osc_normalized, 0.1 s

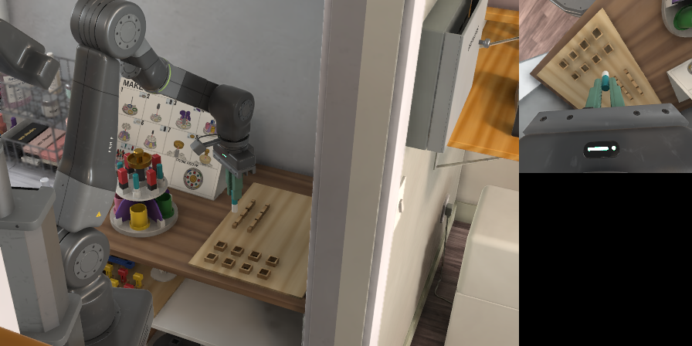R 385 -281 164, 0 -1 -100, 78 62 -1, 13. Base. Camera -1002 -455 1126, 84 7 -55, 9 -100 1

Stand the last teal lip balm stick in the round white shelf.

[0.068, 0.110, 0.058, -0.003, -0.006, 0.081, 0.83, 0.000, 0.000, 0.000]
